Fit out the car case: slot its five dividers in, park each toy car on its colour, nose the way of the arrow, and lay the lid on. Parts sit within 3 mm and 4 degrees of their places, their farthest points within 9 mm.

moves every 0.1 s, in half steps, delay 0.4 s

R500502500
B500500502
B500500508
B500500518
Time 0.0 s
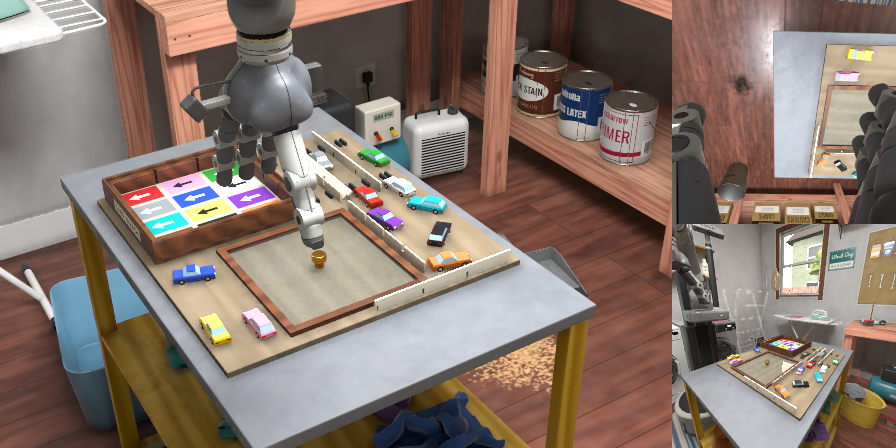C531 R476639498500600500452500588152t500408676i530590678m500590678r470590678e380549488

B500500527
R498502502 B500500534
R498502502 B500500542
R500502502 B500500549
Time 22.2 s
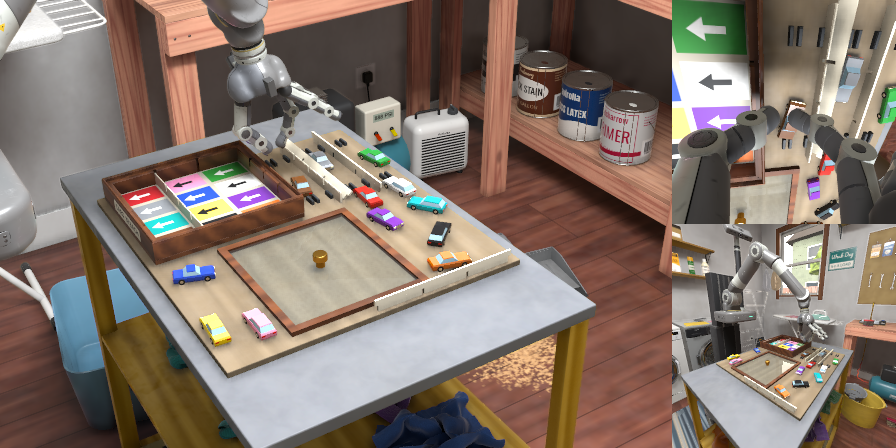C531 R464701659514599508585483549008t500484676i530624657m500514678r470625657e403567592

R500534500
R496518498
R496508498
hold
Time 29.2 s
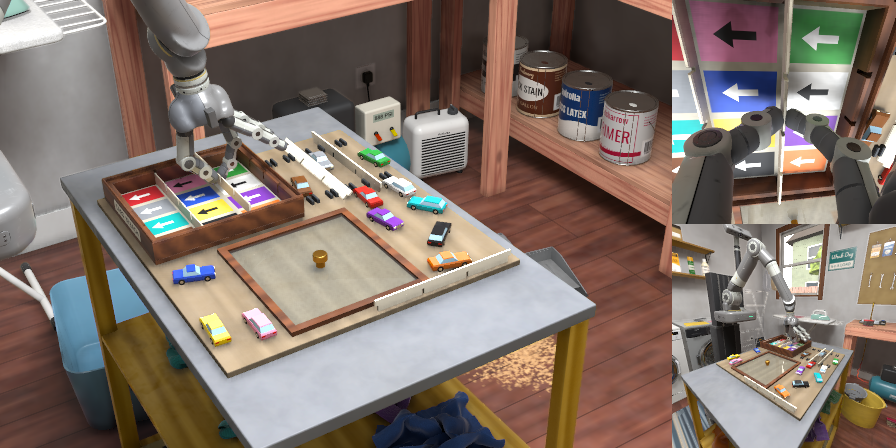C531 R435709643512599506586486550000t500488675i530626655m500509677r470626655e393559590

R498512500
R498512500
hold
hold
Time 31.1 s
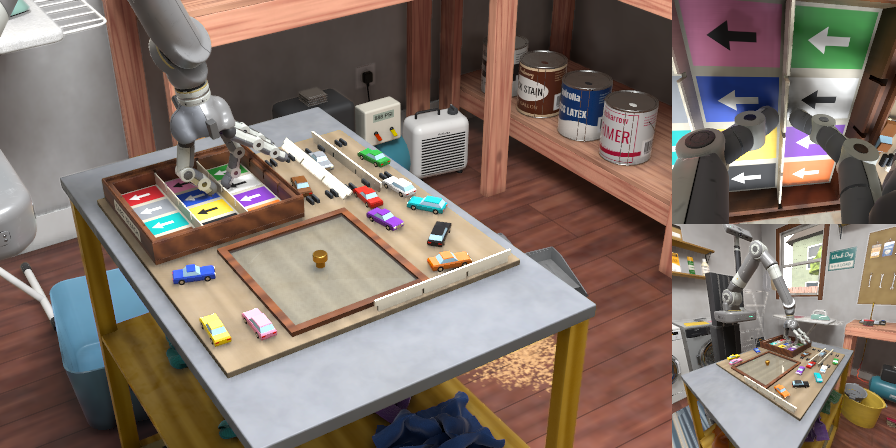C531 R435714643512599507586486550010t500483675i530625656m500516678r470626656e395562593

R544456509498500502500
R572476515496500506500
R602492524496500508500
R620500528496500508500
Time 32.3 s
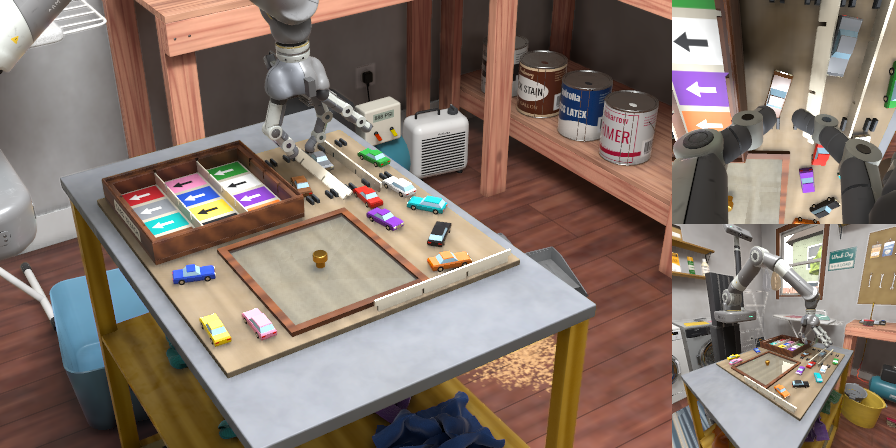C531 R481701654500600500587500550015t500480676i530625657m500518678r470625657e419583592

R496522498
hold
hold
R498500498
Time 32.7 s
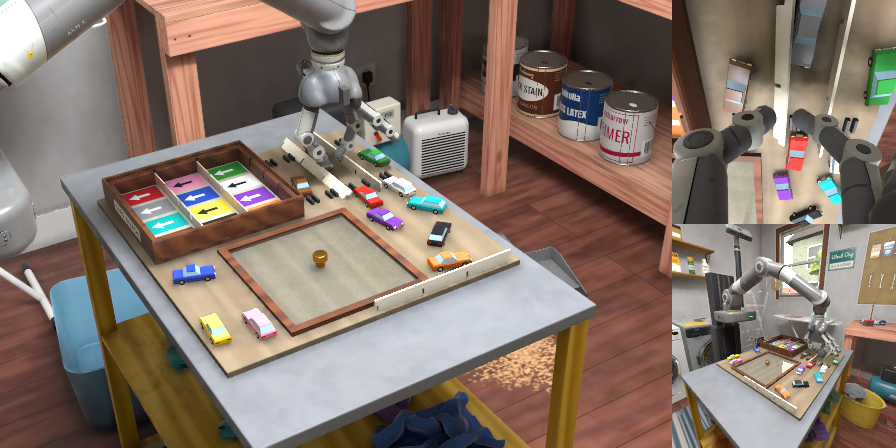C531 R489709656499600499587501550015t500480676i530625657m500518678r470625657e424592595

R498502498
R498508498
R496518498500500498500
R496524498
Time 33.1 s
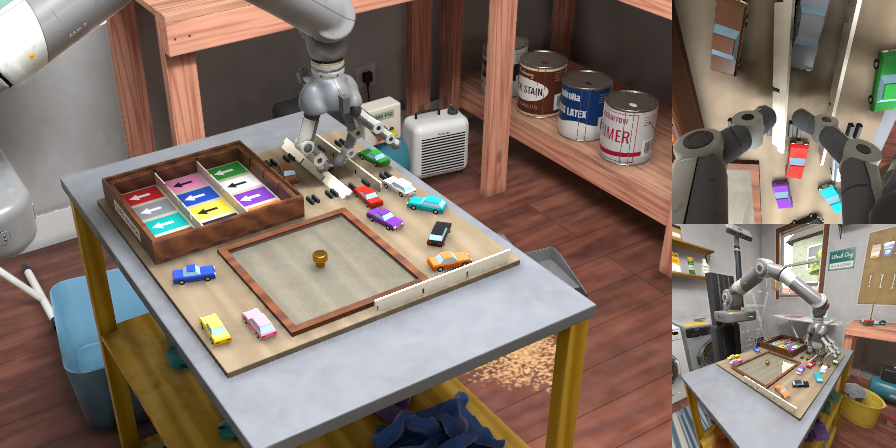C531 R489711655499600500587501550015t500480676i530625657m500518678r470625657e424592595

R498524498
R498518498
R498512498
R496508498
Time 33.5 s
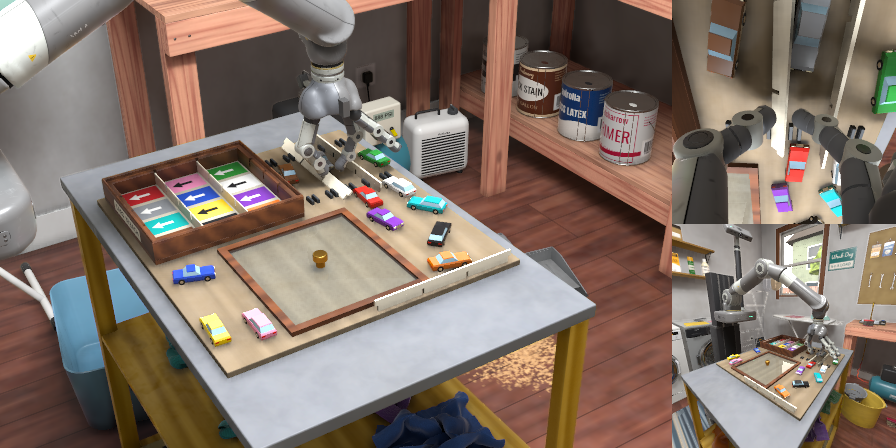C531 R489714655500600500587500550015t500480676i530625657m500518678r470625657e424593595

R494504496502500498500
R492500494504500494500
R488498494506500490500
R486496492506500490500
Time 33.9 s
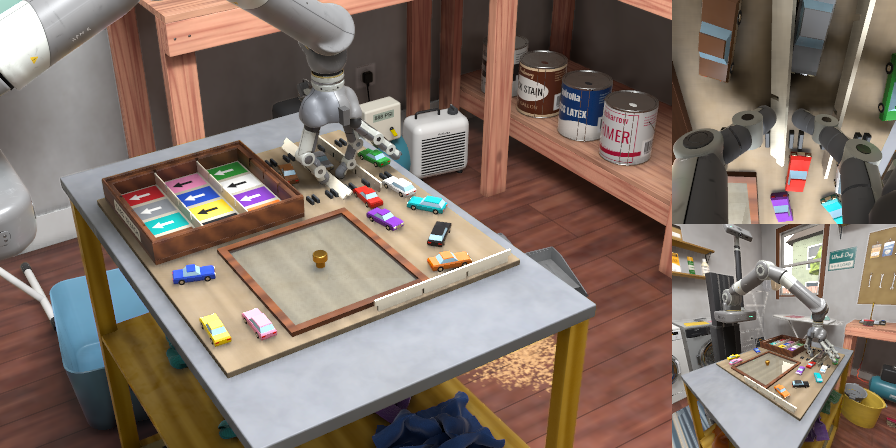C531 R489717655500600500587500550015t500480676i530625657m500518678r470625657e425595596

R484498492506500490500
R490498494504500492500
hold
hold
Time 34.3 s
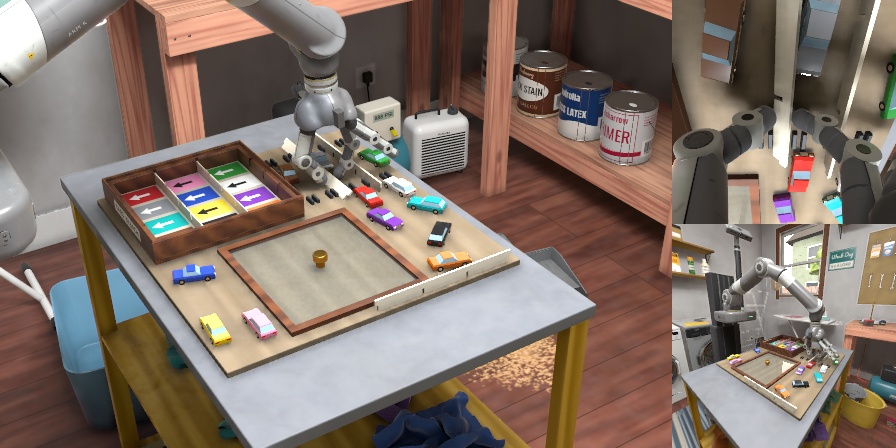C531 R487717655505600503587494550015t500480676i530625657m500518678r470625657e423592595

hold
hold
Rt500503500m500497500
Rt500505500m500496500
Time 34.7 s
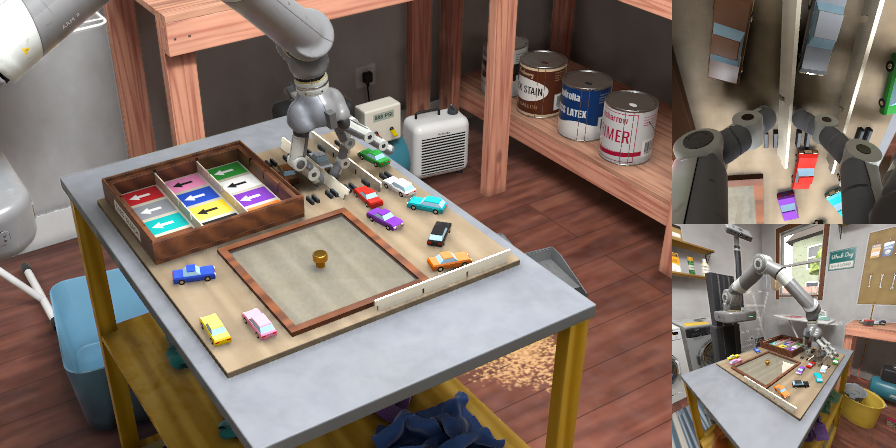C531 R486717654509599505586489550015t500480676i530625657m500518678r470625657e421587594

Rt500505500m500496500
Rt500505500m500495500
Rt500505500m500495500
Rt500505500m500495500
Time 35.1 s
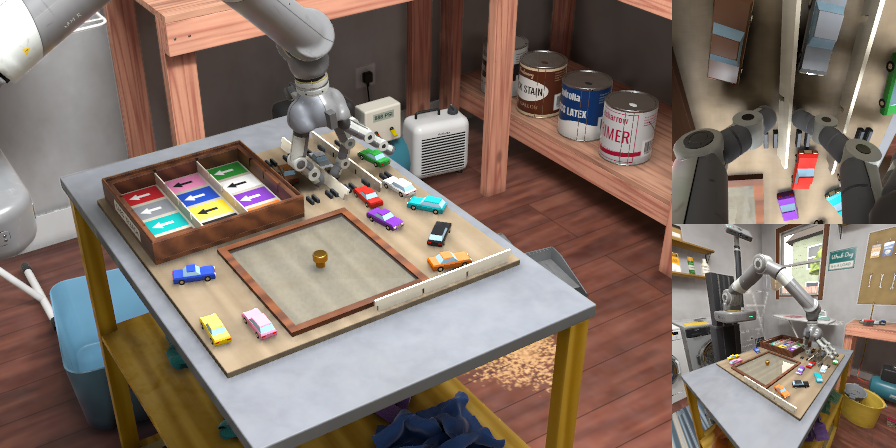C531 R486717654509599505586489550013t500481676i530625657m500517678r470625657e421587594

Rt500505500m500495500
Rt500504498i500499501m500493497r500499501
Rt500514493i500496504m500478488r500494505
Rt500523487i500493506m500464478r500493506
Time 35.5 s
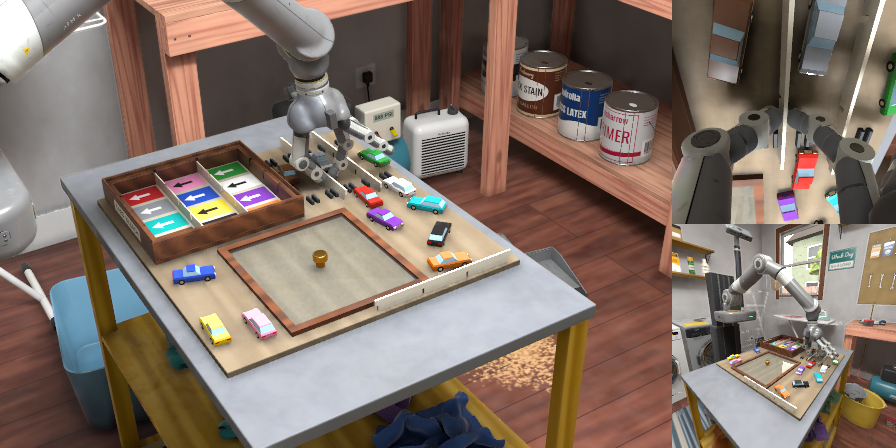C531 R486717654509599505586489550003t500486676i530625657m500512678r470625657e421587594

Rt500526485i500493506m500462475r500493506
Ri500492506m500461475r500492506
Ri500492506r500492506
Ri500492506r500492506
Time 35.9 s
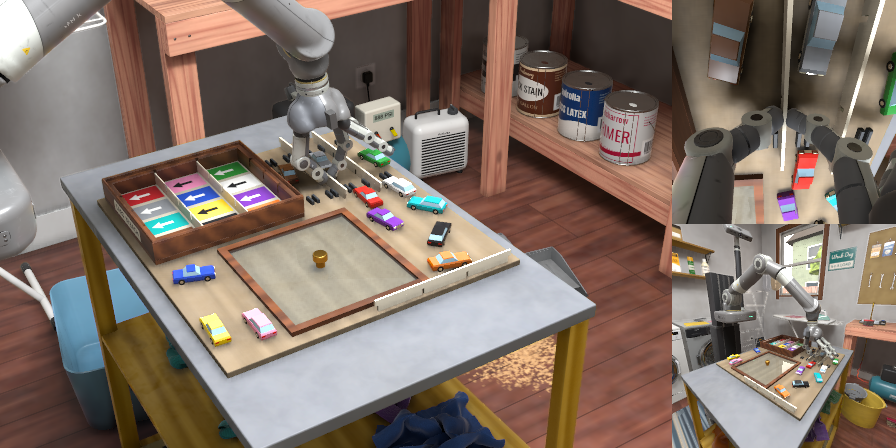C531 R486717654509599505586489550000t500489676i530623658m500510677r470622659e421587594

Ri500492505r500492505
R498498498i500492505r500492505
R498484498i500492505r500493504e510512498
R496464498i500492505r500493504
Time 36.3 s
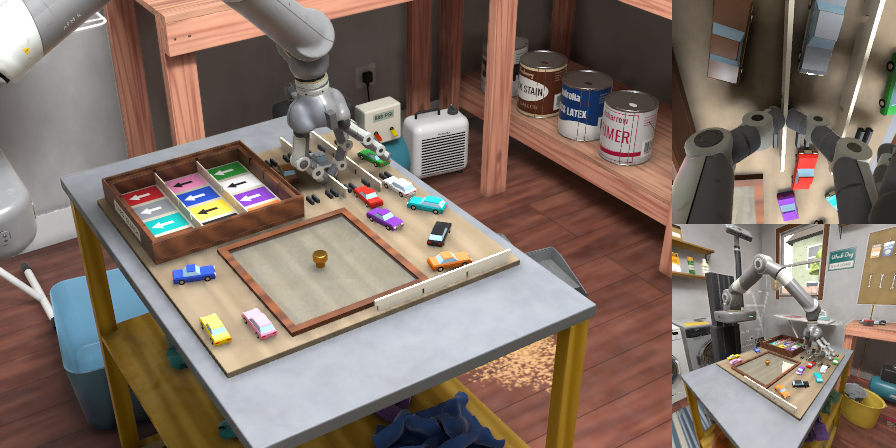C531 R486717654509599505586489550000t500490675i530613666m500510677r470613666e421587594

R490442498500496500500i500492504r500494503
R480430498500486500500
R456436499500462500500r500496502
R426454499500438500500i500497501r500496501
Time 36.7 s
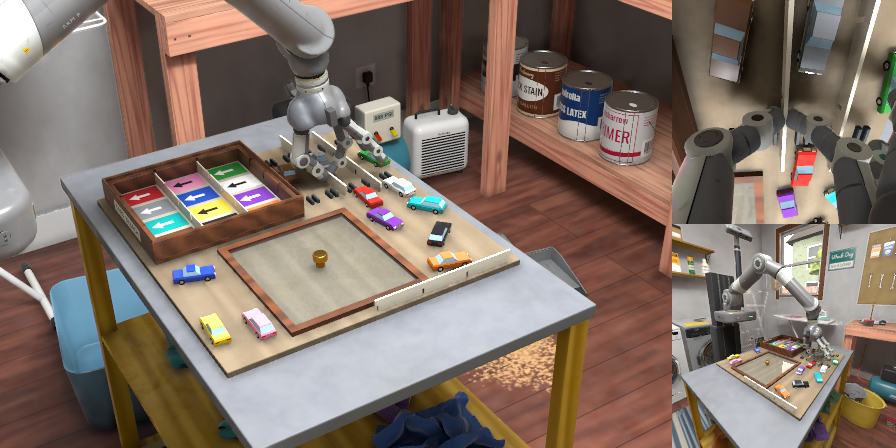C531 R486714654509599505586489550000t500490675i530604672m500510677r470604672e421586593

R402478498502418500500
R386494500502402500500r500497501
R382502498502396500500
R380502500500396500500
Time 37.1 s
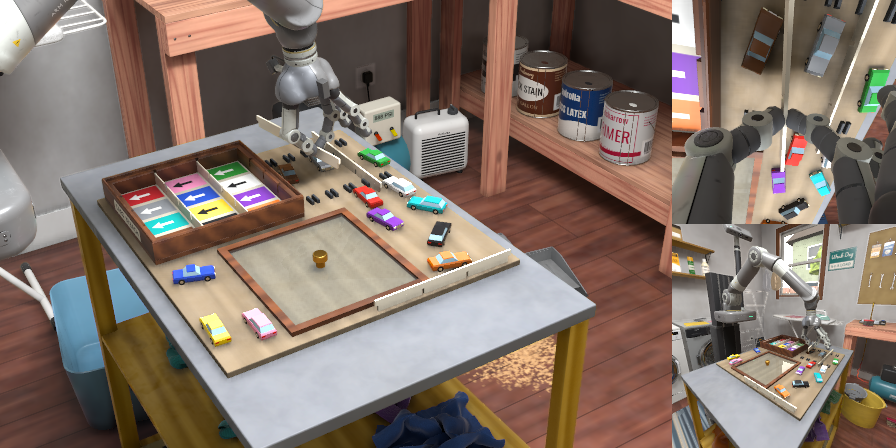C531 R479701654508599507574489566000t500490675i530597675m500510677r470598675e417577588

R388502500500402502500
R400502502502412502500
R428512501502438502500e526520492
R456522499500462502500
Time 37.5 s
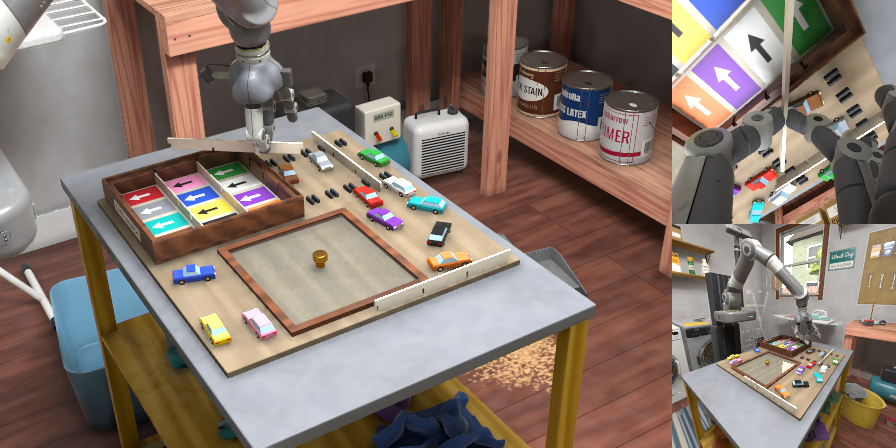C531 R455699654502599513510487599000t500490675i530595676m500510677r470595676e413567579

R478528500500482502500
R492530500500496502500
R498520498
R500508498
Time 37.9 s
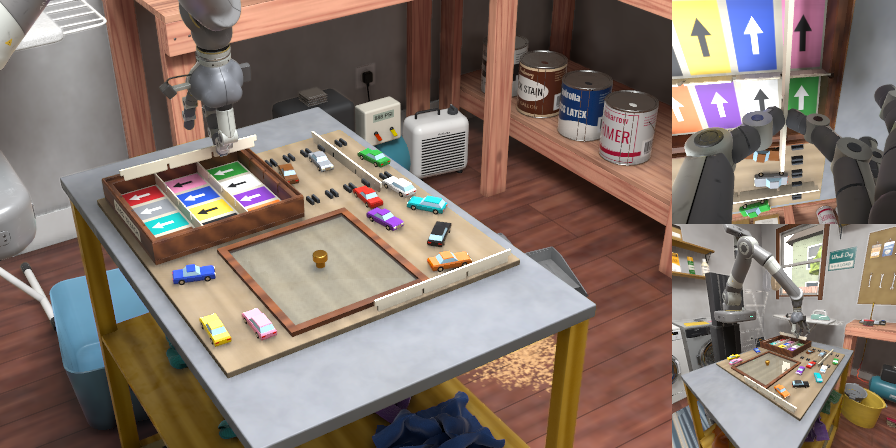C531 R435701654494599512452487587000t500490675i530595676m500510677r470595676e414566574

hold
hold
R496512498498500500500
R496522498
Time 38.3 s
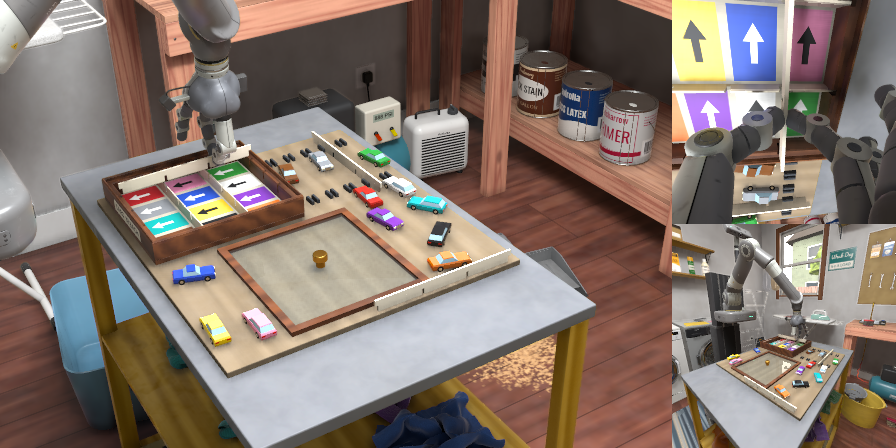C531 R435705654493599512451486586000t500490675i530595676m500510677r470595676e416568576

R496522500
R498514500
R498510498
R496510498500498500500
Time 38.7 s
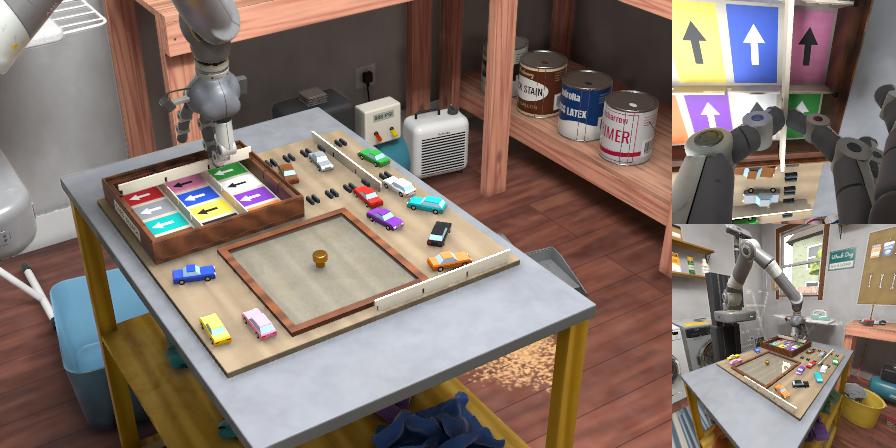C531 R434707654493599511451487586000t500490675i530595676m500510677r470595676e416569576

R498510498500500500500
R502508500500502500500
R500512500
R498516498
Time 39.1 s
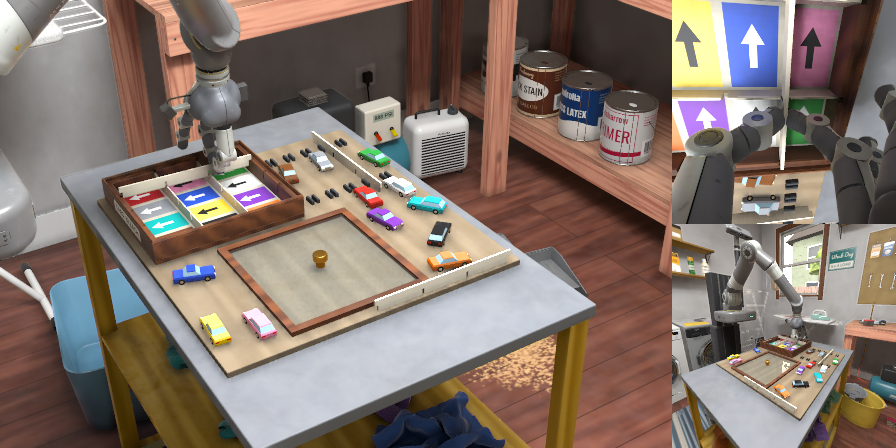C531 R434710654493599511451487586000t500490675i530595676m500510677r470595676e417571578

R496520498
R496522498
R496522498
R498524498
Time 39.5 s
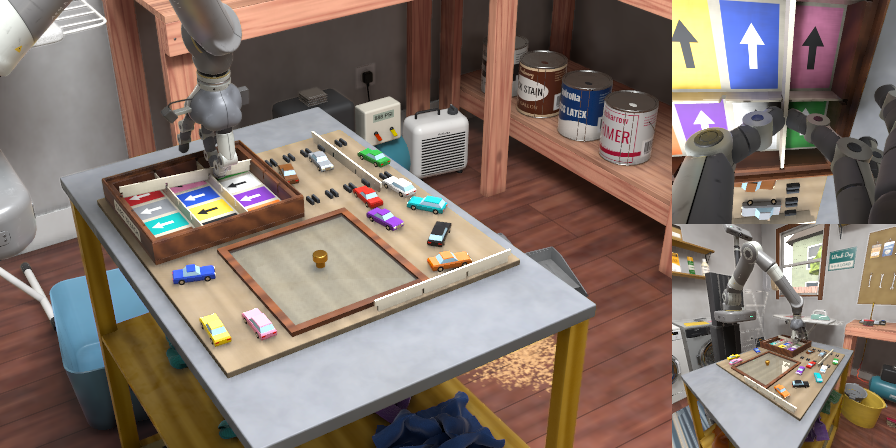C531 R435712655492599511451487586000t500490675i530595676m500510677r470595676e418572579

hold
hold
hold
R496510500t500512495m500478490
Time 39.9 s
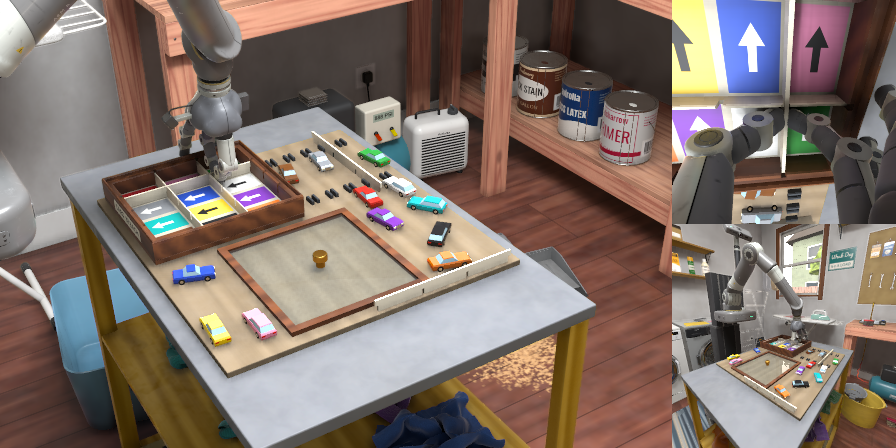C531 R435714654493599511451487586000t500491674i530595676m500510677r470595676e419574580

R496504500t500499500m500499500
Rt500499500m500501500
Rt500498500m500502500
Rt500497499m500503499
R498500500t500497500
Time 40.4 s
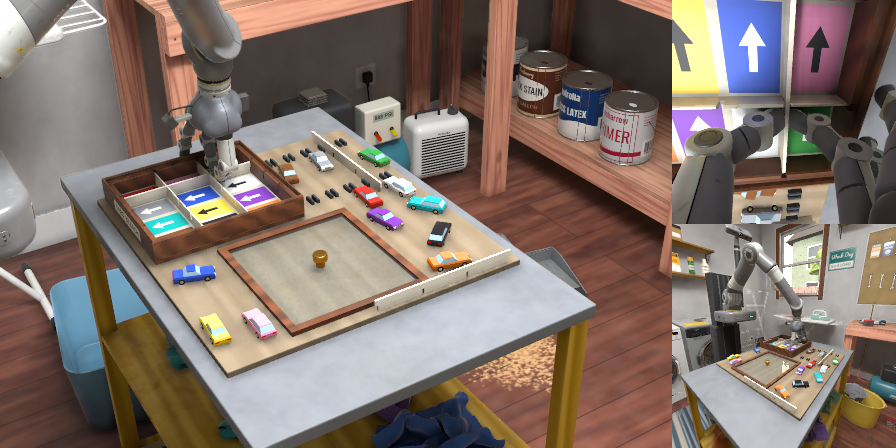C531 R435714654493599511451487586000t500490674i530595676m500511677r470595676e419574580

hold
R498500498m500501500
hold
Rt500498500i500508496r500509496
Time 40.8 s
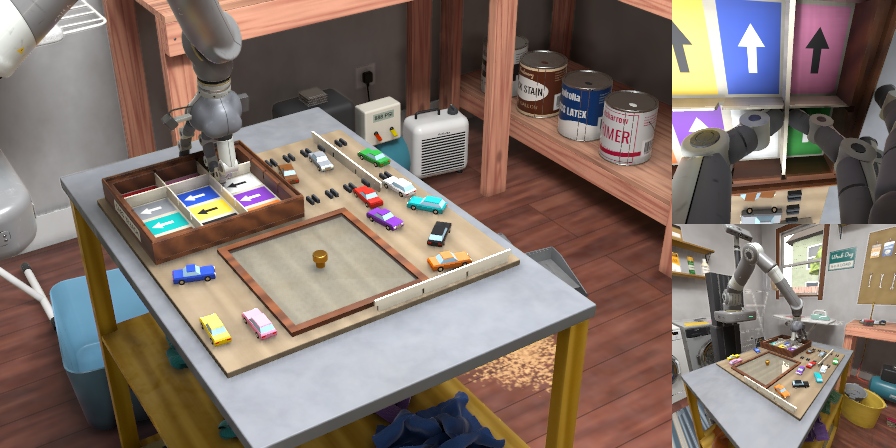C531 R434715654493599511451487586003t500487674i530595676m500514677r470595676e419574580

R498498498t500497501i500519490m500501501r500517491
R498482498t500496501i500520488m500502501r500517490
R500462500i500517489r500516489
R508446502500506500500t500497501i500511491r500515489
R522440504500518500500i500509493
R556456511500542500500i500505496r500507494
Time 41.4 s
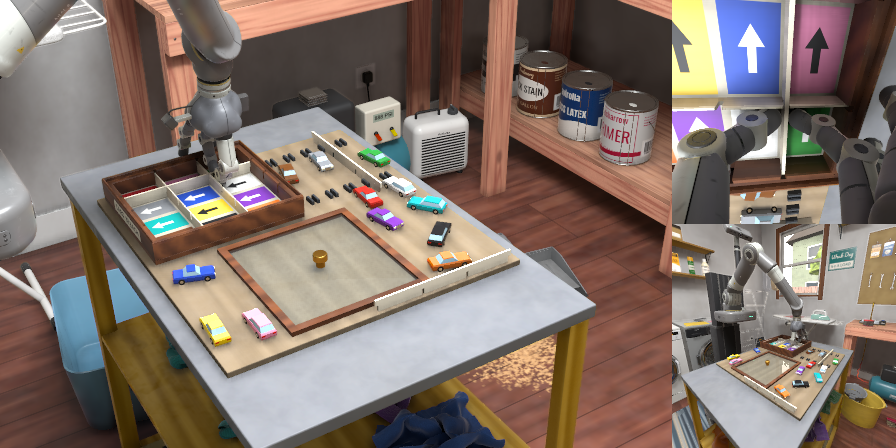C531 R434714654493599511451487586007t500485674i530603673m500515677r470602673e419574580

R590480520498566500500r500503497
R618496526498584500500i500503497
R632500530498594498500
R639500530498600498500
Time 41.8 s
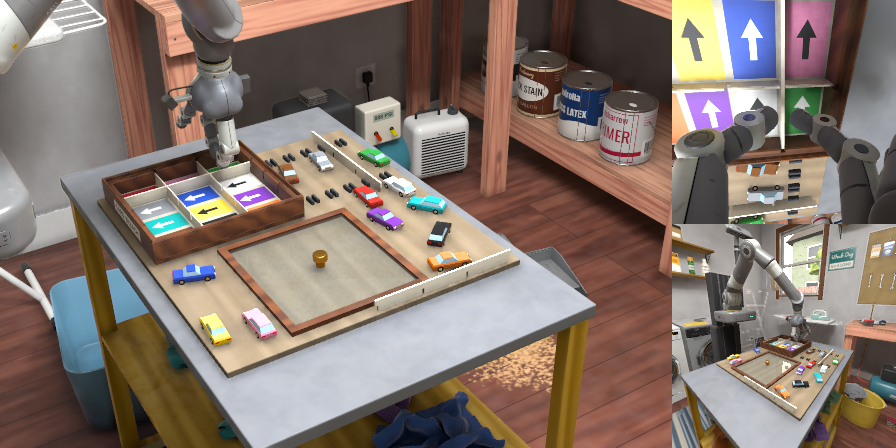C531 R437704655494599511457487589012t500482675i530619662m500517678r470621660e415568576

R638502530500600498500
R622502528500588498500
R606502524498576498500
R580512519500560498500
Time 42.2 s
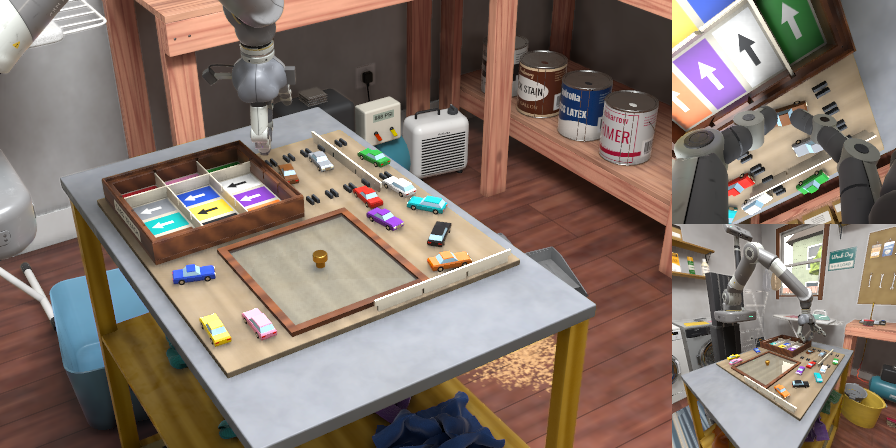C531 R462701660500599511515489598012t500481675i530624658m500517678r470624657e417573583

R554532513500542496500
R528544504500522496500
R510544500
R500532498
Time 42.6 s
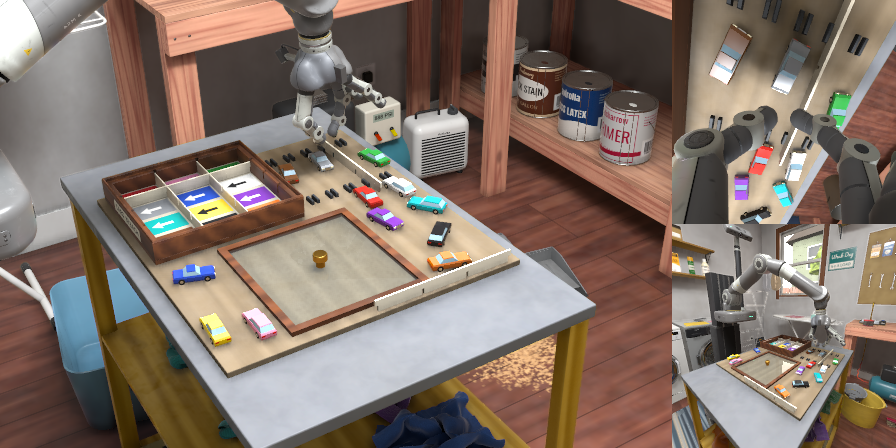C531 R489701667506600507574491567012t500481675i530624657m500517678r470624657e421588596

R496514498500500498500
hold
hold
R496504496
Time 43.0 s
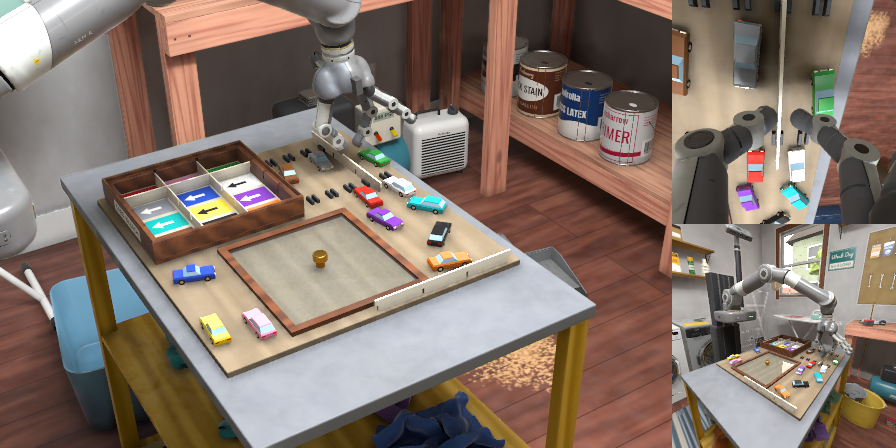C531 R498708669508600505586490550012t500481675i530624657m500517678r470624657e424600601

R496512496
R498520496
R498524496
R498524496502500500500
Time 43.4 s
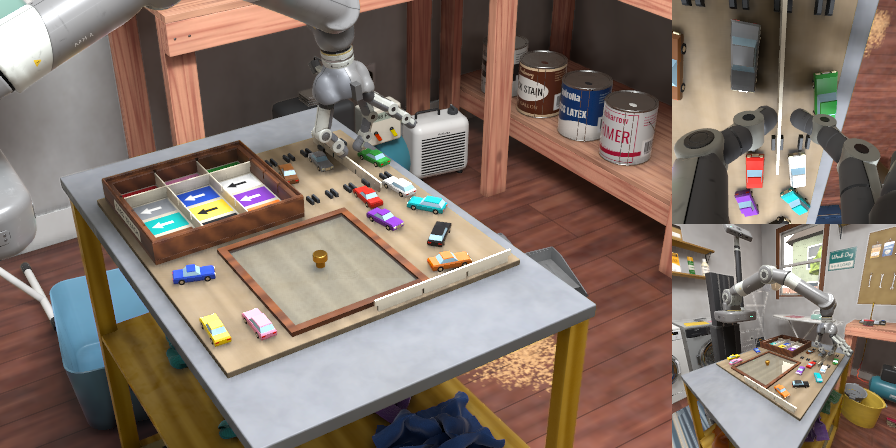C531 R498710669509599505586490550012t500481675i530624657m500517678r470624657e424600601

R496518496
R496512496
R496506498
hold
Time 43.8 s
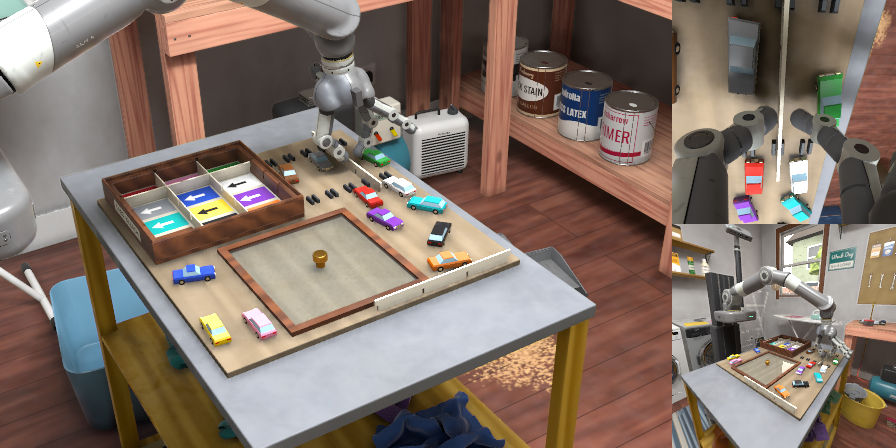C531 R498714669509599505586490550012t500481675i530624657m500517678r470624657e424602601

hold
Rt500503500m500496500
Rt500504500m500495500
hold
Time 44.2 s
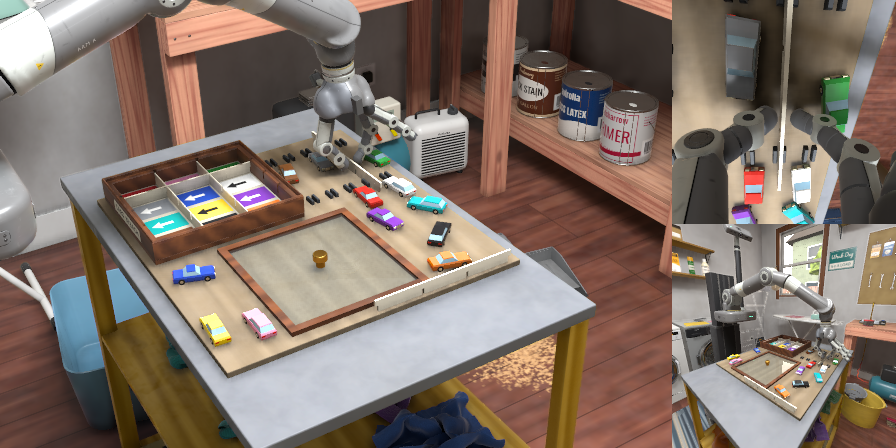C531 R498717668509599506586489550012t500481675i530624657m500517678r470624657e425604601

Rt500504500m500495500
Rt500504500m500495500
Rt500504500m500495500
Rt500502499m500495498
Rt500508496i500495505m500485492r500496504
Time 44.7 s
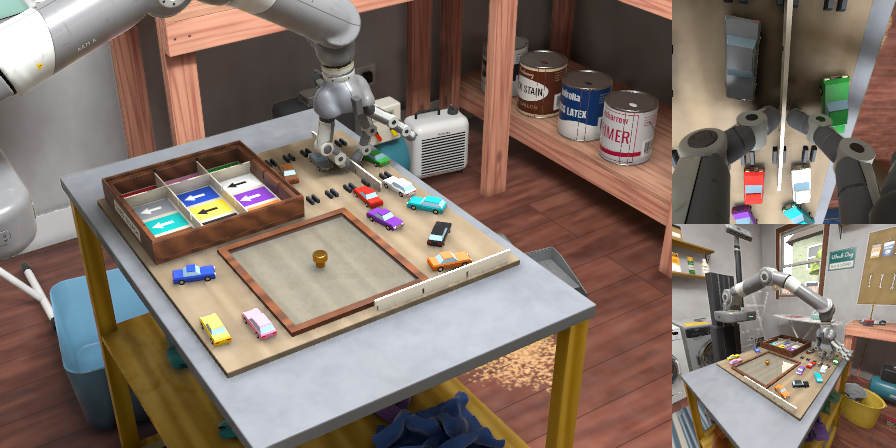C531 R498717668509599506586489550005t500484675i530624657m500512678r470624657e425604601

Rt500515492i500493506m500475486r500493506
Rt500517491i500493506m500474485r500493506
Rt500517492i500492506m500474486r500492506
Ri500492506r500492506
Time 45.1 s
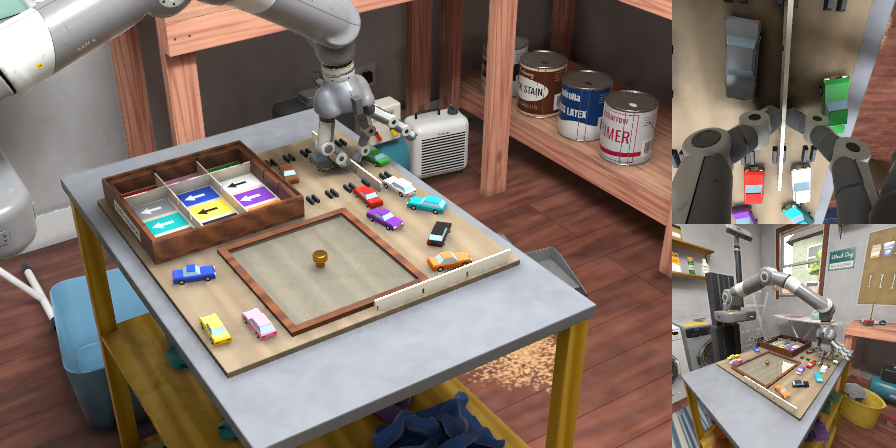C531 R498717668509599506586489550000t500486676i530624657m500510678r470624657e425603601

Ri500492506r500492506
Ri500492505r500492505
Ri500492505r500492505
R496498498i500493504r500492505
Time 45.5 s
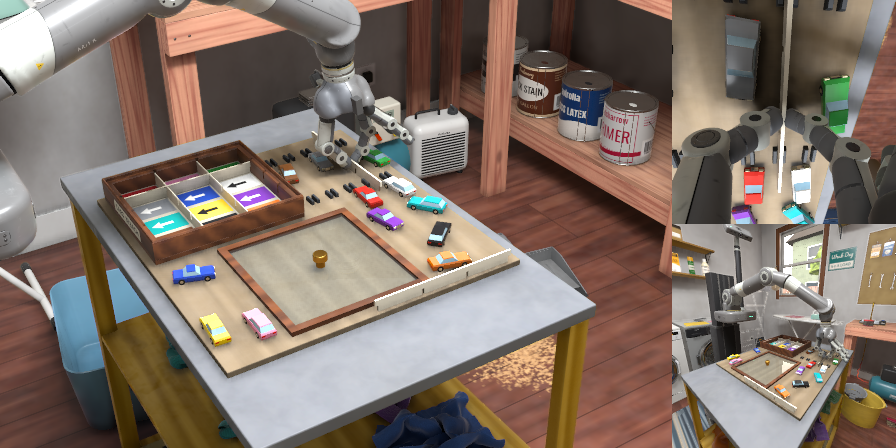C531 R498717668509599506586489550000t500488675i530616664m500508677r470616664e425604601

R496484498i500493504r500492505
R496466496i500494503r500493504
R492444494500504500500e500492494
R484432488500510500500i500496502
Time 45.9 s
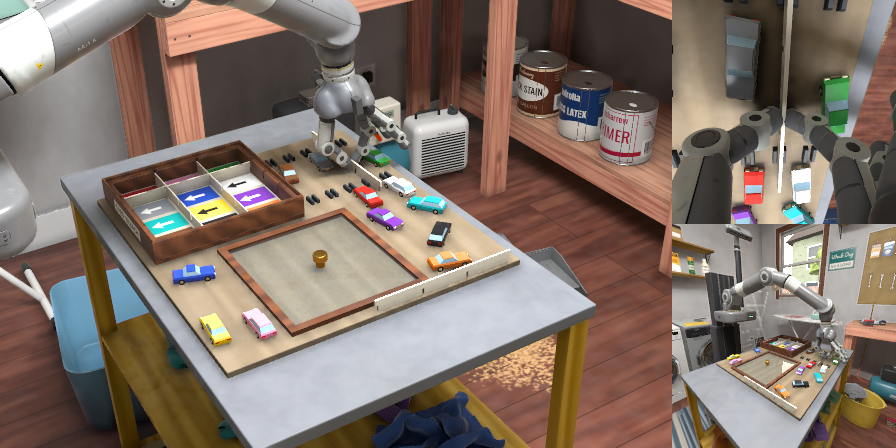C531 R498717668509599506586489550000t500488675i530606671m500508677r470606671e425604601

R464436471500524500500i500496502r500498501
R441450455500538500500
R421472443500550500500
R411492434498558502500
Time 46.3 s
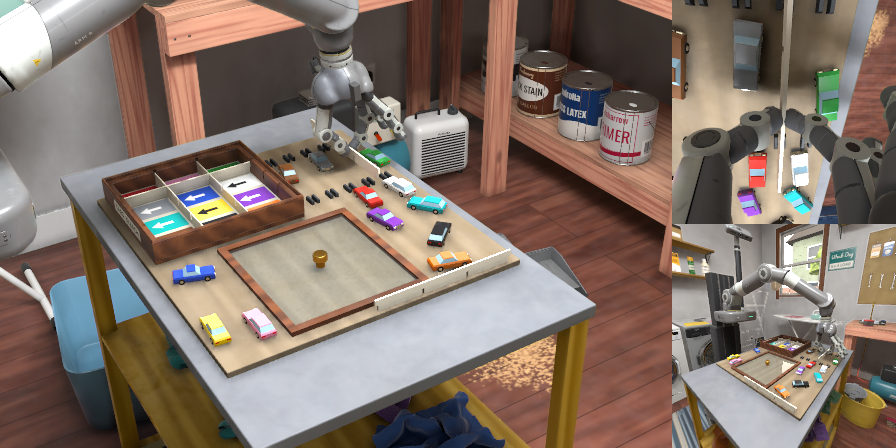C531 R497708668509599506587489548000t500488675i530599674m500508677r470599675e424599600

R403502428498564502500
R395502422500570502500
R391500418500572502500
R391500420498572502500
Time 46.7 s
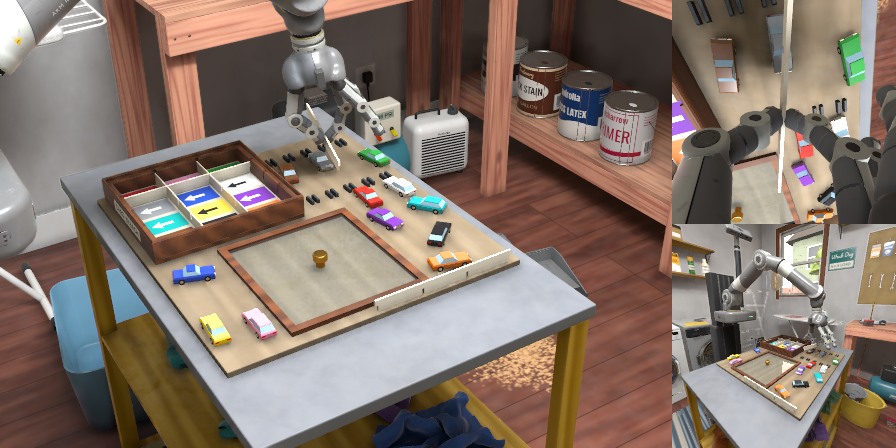C531 R483699658511599503598489519000t500488675i530596676m500508677r470598676e415580595

R393502422498572502500
R393502420498572500500
R399502424498568500500
R411502434498560502500
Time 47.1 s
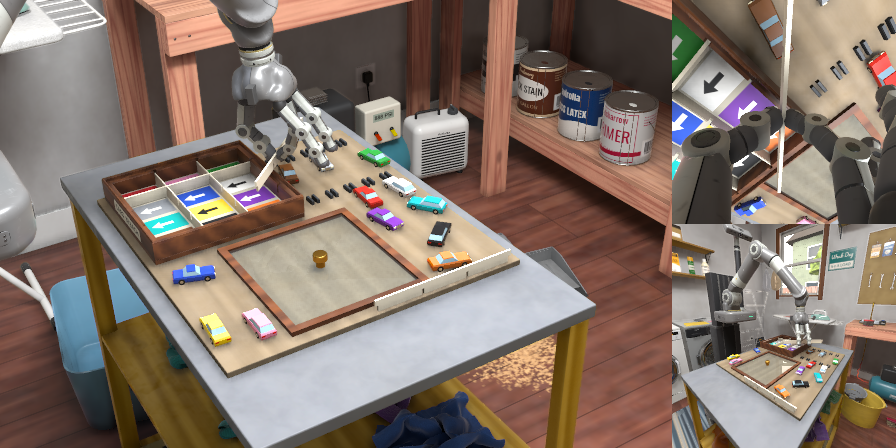C531 R461699641510599498594490467000t500488675i530596676m500508677r470597676e399564592

R437512455498542502500
R462524473498524502500
R484530488498512502500
R494532494
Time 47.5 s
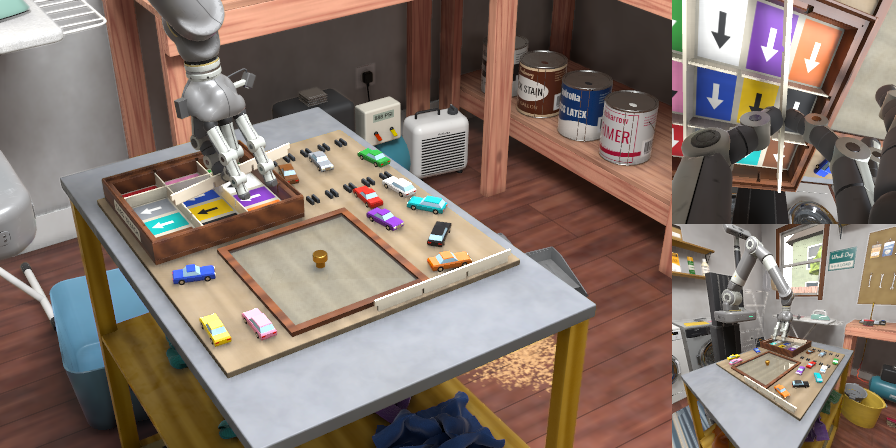C531 R439699624508599493564490424000t500488675i530596676m500508677r470597676e384554588

R498522498e526518516
hold
hold
hold
